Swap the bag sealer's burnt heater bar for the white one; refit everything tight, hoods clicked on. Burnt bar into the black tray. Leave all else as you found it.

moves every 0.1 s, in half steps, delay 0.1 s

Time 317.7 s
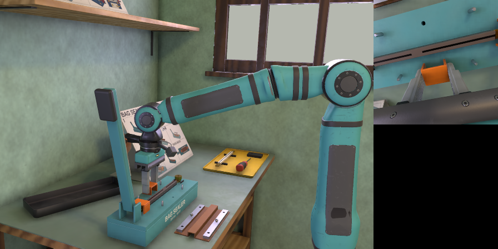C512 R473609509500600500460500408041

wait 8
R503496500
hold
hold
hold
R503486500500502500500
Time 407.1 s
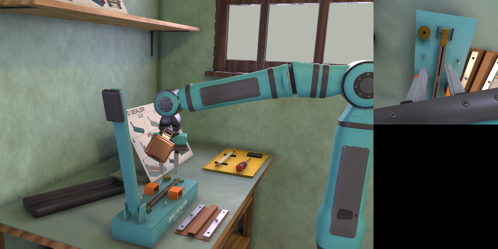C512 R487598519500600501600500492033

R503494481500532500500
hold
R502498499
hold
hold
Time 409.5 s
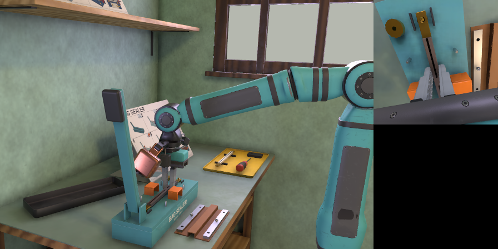C512 R487610514500600500594500465013

R500474500
R498466501
R483460504500504500500
R465458510500508500500
R432460518500514500500
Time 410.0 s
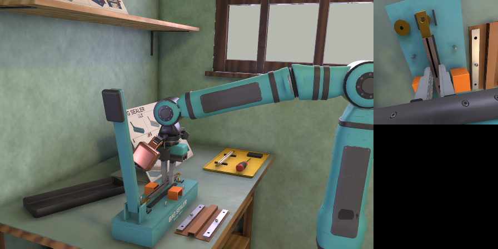C512 R486604514500600501593501464013

R407462524500516500500
R386466529500520500500
R380472530500522500500
R375482531501524502500
R375490531500524503500
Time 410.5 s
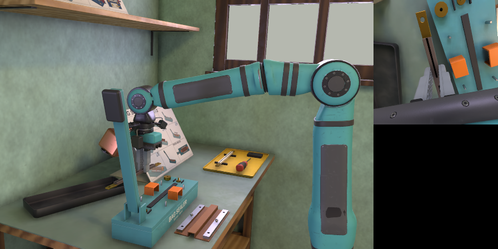C512 R466597519501600500588500453013

R375500531500522503500
R378512532500522503500
R382532531501522502500
R389550526501522502500
R398564525500522500500
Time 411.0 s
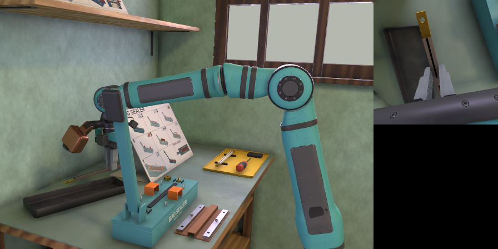C512 R436600527500600500577500436013

R407568521500520500500
R428556519500516503500
R450540513500512503500
R476518507
hold
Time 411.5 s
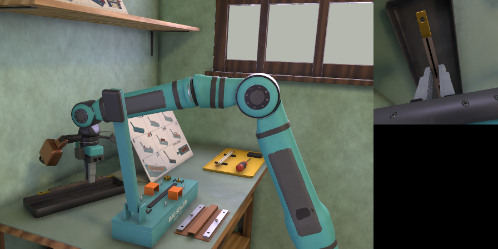C512 R419612531500600500568500427013

hold
hold
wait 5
R503506500
R503516500
R503532500
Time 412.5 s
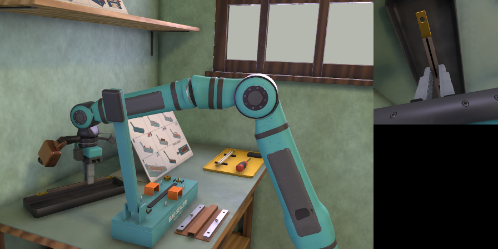C512 R418614531500600500568500426013

R501540502
R504544502
R504538502
R503526500
R503516500
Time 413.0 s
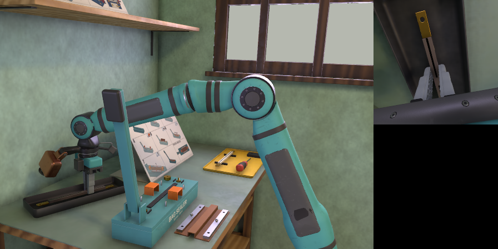C512 R418623531500600500568500426013

hold
R503500500
hold
hold
R502498499500500500517
hold
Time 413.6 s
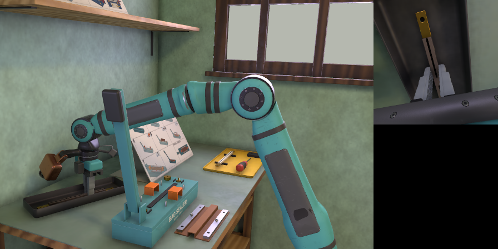C512 R418624531500600500568500426013

hold
R503496500
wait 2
R503484500
R503466500
R503432500
R503404500501498502500
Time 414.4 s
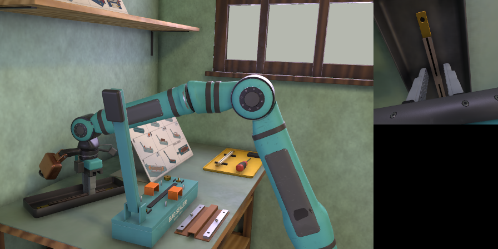C512 R418623531500600500568500426030

R502376499500496500500
R504364502500494500500
R515370511500494500500
R532388529500492500500
R562422554500492500500
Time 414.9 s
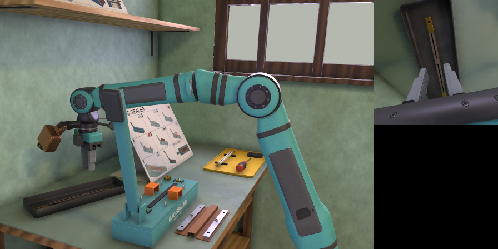C512 R418598532500600500570501428030

R584454578500492500500
R604480596502492499500
R611490603502492499500
R615496605502492499500
R615498605500492500500
